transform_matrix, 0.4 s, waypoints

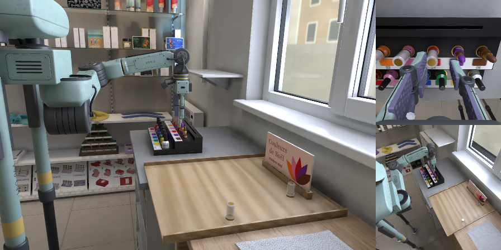R 610 364 142, 0 0 -100, 0 -100 0, 35. Base. Camera 390 -801 402, 21 95 -25, 98 -21 2
matrix: 1.000 0.001 0.003 0.610 0.001 -1.000 -0.002 0.364 0.003 0.002 -1.000 0.142; gripper: 0.035
base: 0.000 0.000 0.000

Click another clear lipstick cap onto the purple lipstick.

matrix: 1.000 0.000 0.002 0.613 0.000 -1.000 -0.002 0.203 0.002 0.002 -1.000 0.145
